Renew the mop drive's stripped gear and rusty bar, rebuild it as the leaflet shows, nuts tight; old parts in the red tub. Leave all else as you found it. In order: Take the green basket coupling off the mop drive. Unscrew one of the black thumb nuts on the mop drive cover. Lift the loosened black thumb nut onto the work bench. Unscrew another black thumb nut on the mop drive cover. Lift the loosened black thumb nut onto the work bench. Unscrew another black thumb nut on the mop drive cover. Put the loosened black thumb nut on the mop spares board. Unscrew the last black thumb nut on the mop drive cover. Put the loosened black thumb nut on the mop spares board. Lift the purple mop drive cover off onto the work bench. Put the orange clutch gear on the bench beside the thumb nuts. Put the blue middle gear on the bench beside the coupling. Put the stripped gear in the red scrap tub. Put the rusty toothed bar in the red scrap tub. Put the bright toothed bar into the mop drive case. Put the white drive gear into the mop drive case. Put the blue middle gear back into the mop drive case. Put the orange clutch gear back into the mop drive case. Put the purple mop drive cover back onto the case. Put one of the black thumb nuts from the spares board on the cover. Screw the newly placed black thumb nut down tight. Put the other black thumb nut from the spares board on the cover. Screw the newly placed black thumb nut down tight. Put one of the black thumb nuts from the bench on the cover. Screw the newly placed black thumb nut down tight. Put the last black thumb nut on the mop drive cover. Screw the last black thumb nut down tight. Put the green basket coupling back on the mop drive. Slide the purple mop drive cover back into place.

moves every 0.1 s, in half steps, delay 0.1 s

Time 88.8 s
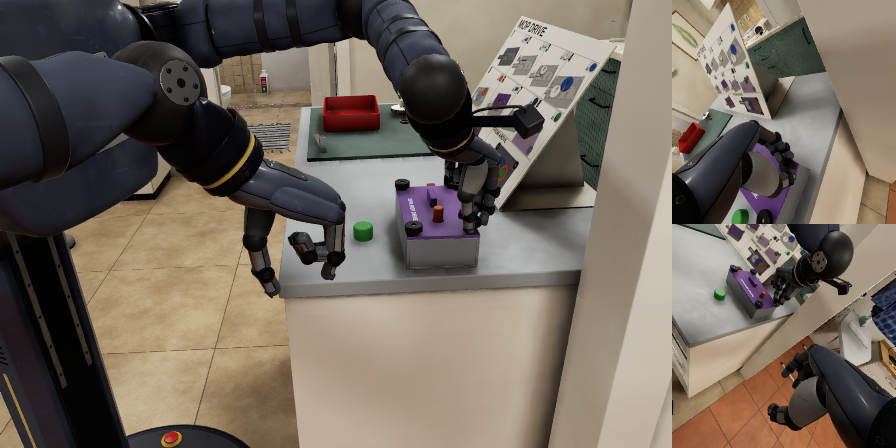C526 R486568358500600500590500543027t515517624i515575625m506543574r490541566l479539559e412518286 L541580411500600500440500420014t515468624i524441626m506437625r490458556l478458551e508517467

L498486502500500500500e496476500
L499492508t501482494r500499500e497478506
L499496508e497482508
Le498488500
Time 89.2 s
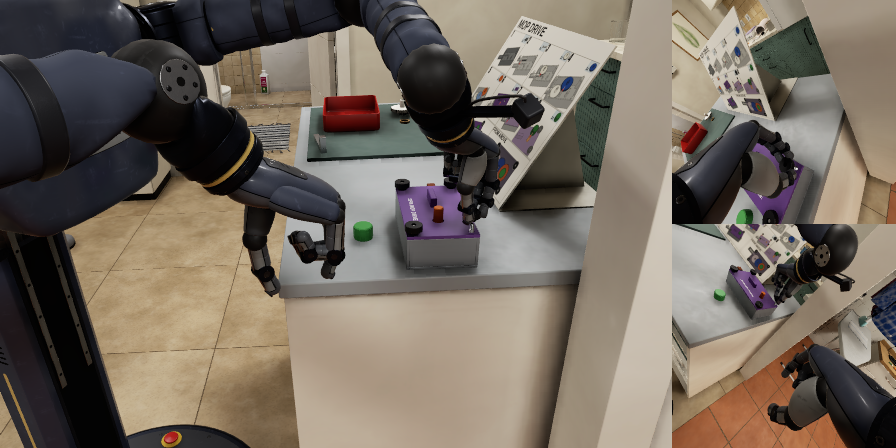C526 R486568358500600500590500543027t515517624i515575625m506543574r490541566l479539559e412518286 L541578412500600500440500420014t515468624i524441626m506437625r490457556l478458551e507511467

hold
hold
hold
hold
L505490508500510500500
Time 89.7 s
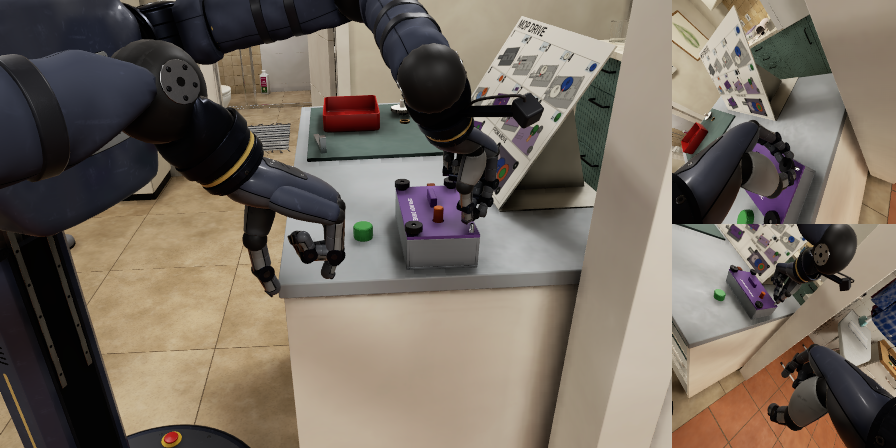C526 R486568358500600500590500543027t515517624i515575625m506543574r490541566l479539559e412518286 L541578412500600500440500420014t515468624i524441626m506437625r490457556l478458551e507511467

L511480515500522500500
L522480528498540500500e495480555
L533486539498558500500e489478581
L538492545500574500500
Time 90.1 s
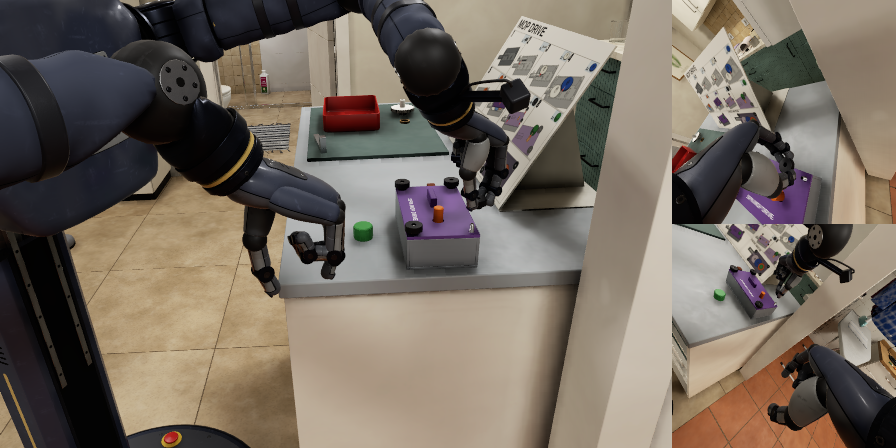C526 R486568358500600500590500543027t515517624i515575625m506543574r490541566l479539559e412518286 L546574417500600500419500441014t515468624i524441626m506437625r490457556l478458551e506507479

L538496545500582500500
L536502545500584500500
L536508543500586500500t500482494i498509496m500510495e466516603
L533518539498586500500e465520589
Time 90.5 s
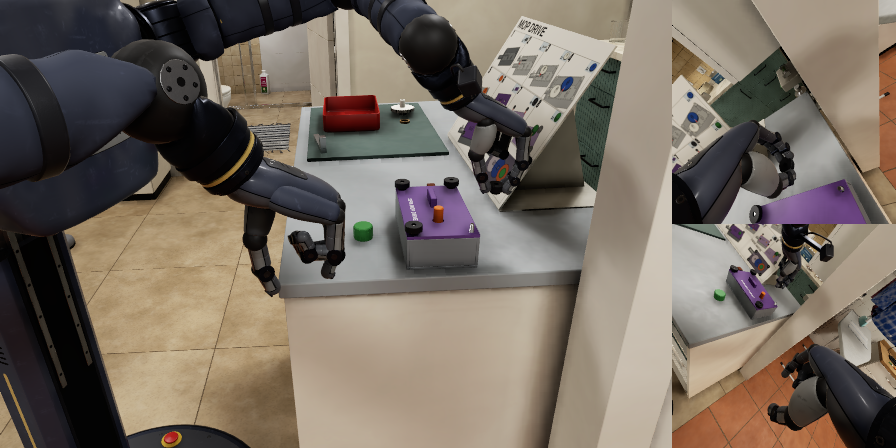C526 R486568358500600500590500543027t515517624i515575625m506543574r490541566l479539559e412517286 L554575427499600501400499501014t515468624i524441625m506437625r490457556l478458551e500509501

L531526536498584500500e470528571
L525540530498576500500e480534548
L518550521498570500500e490534527
L513556513498556498500e499530510
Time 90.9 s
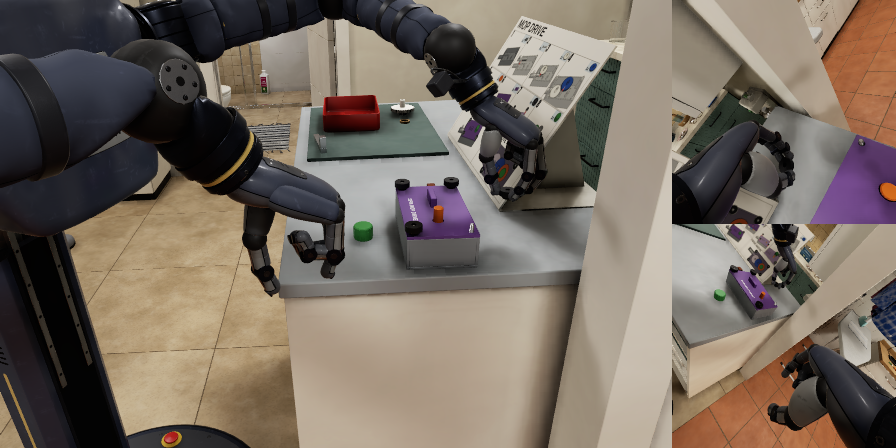C526 R486568358500600500590500543027t515517624i515575625m506543574r490541566l479539559e412518286 L559582433499600501414499552014t513468624i524441625m506437625r490457556l478458551e496514511

L506558505498532498500
L502552502500512500500
L500534500500504500500
L500518500
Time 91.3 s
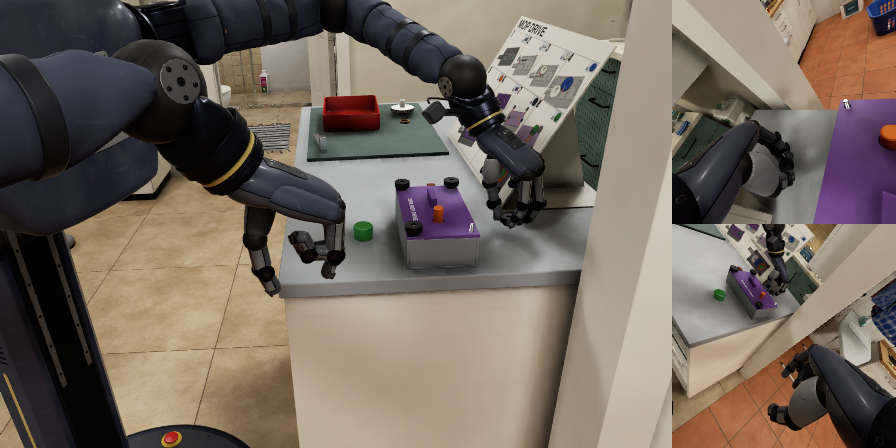C526 R486568358500600500590500543027t515517624i515575625m506543574r490541566l479539559e412517286 L560594434500600500428500569014t513468624i524441625m506437625r490457556l478458551e497520512

L500510500
L498506500
Lt503482494i498508498
hold
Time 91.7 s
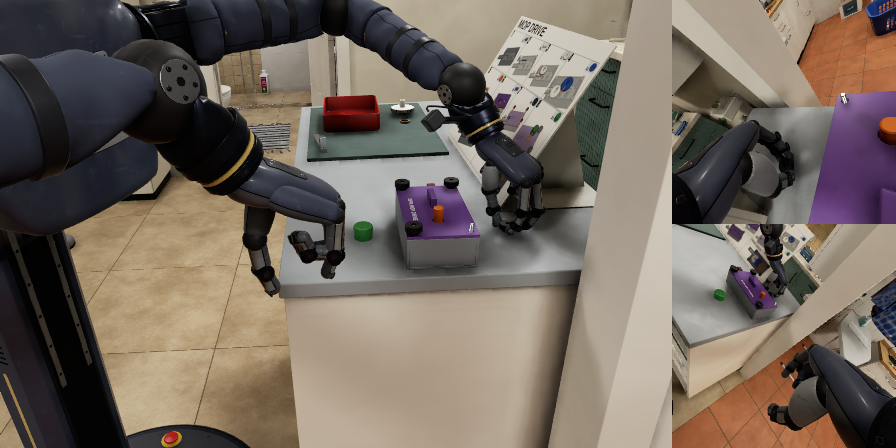C526 R486568358500600500590500543027t515517624i515575625m506543574r490541566l479539559e412517286 L560595434500600500428500569014t513468624i524441625m506437625r490457556l478458551e497521512

L500500500
hold
hold
hold
Le501480494
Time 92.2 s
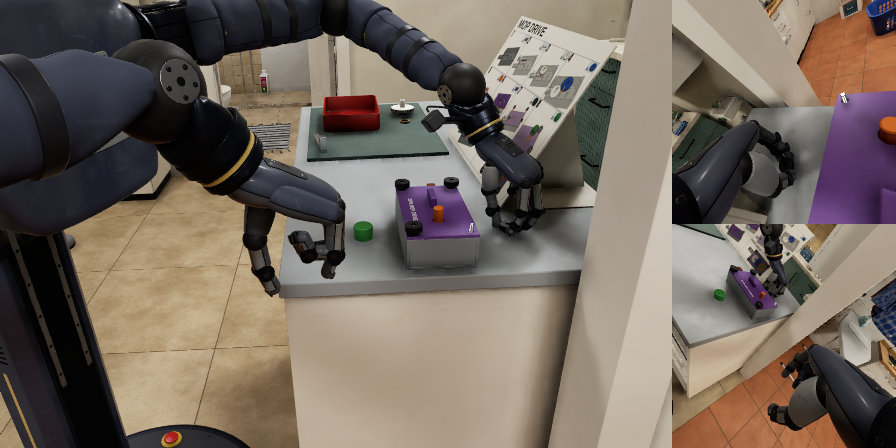C526 R486568358500600500590500543027t515517624i515575625m506543574r490541566l479539559e412517286 L560595434500600500428500569015t514468624i524441626m506437625r490457556l478458551e497521512

Le505464486
Le505462484
Le504462482
Le504460478
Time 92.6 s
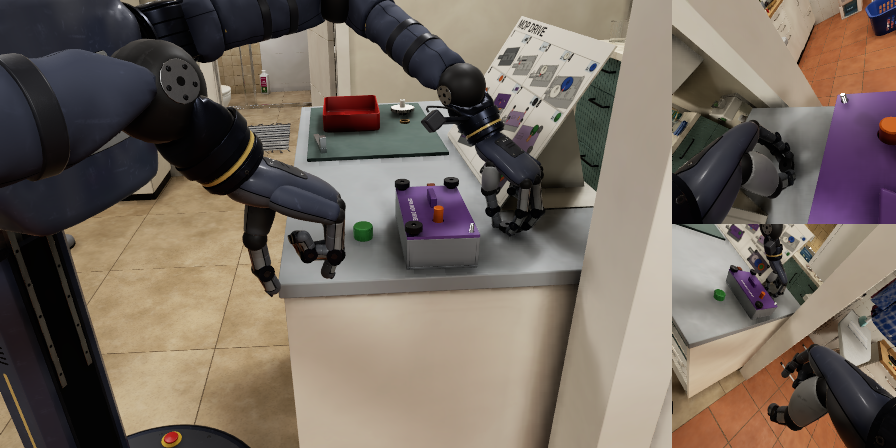C526 R486568358500600500590500543027t515517624i515575625m506543574r490541566l479539559e412517286 L560595434500600500428500569015t514468624i524441626m506437625r490457556l478458551e498515509

Le504460476
Le504458472
Le504466474
hold
